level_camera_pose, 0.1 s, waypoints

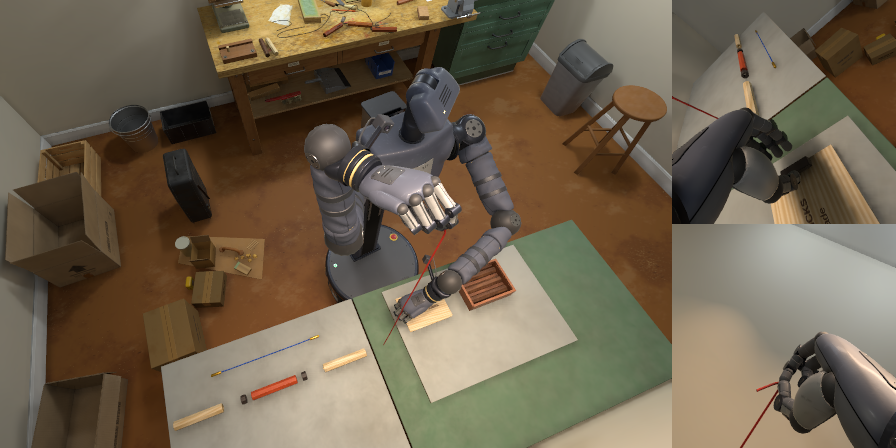R 160 465 253, 61 57 -55, 42 -82 -38, 0, tips 17 41 107, 19 51 108, 6 45 63, -10 43 56, -22 42 51. L 248 1256 381, 0 100 0, 94 0 35, 26, tips 15 -26 124, 21 -68 125, 4 -68 125, -13 -68 122, -28 -70 109. Base. Camera 2170, 0 87 50, 100 0 0
R540616313561557445542418462000t500500500i500500500m500500500r500500500l500500500 L562814345500600500594500535026t500500500i500500500m500500500r500500500l500500500 B500500500

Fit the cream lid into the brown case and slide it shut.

R540616313561557445542418461000t504521484i504482486m500500501 L562822345499600500593500536027r500501500
